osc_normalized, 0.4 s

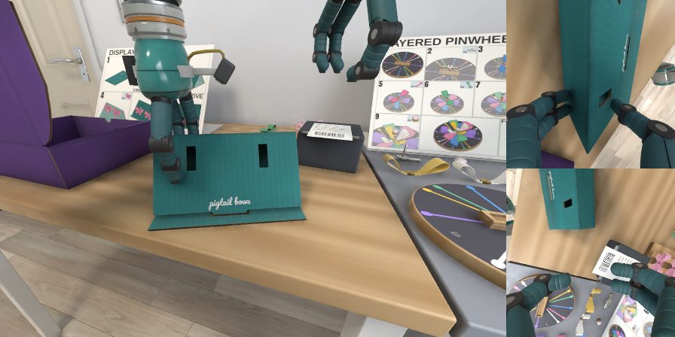R 398 -263 172, 17 -6 -98, 94 -30 18, 48, tips 0 -33 129, 12 32 130, -12 32 131. L 463 -49 62, 3 -1 -100, -94 33 -3, 53, tips 0 36 146, 12 -34 147, -12 -34 147. Base. Head -24 25. Camera 181 -38 171, 83 -37 -43, -41 -91 0

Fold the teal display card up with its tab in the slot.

[0.000, 0.000, 0.000, 0.000, 0.000, 0.000, 0.25, 0.000, 0.000, 0.000, 0.000, 0.000, 0.000, 0.000, 0.000, 0.000, -0.013, 0.004, -0.042, -0.019, -0.056, -0.001, 0.19, 0.000, -0.007, -0.001, 0.000, 0.000, 0.000, 0.000, 0.000, 0.000, 0.000, 0.000, 0.000, 0.000, 0.000]
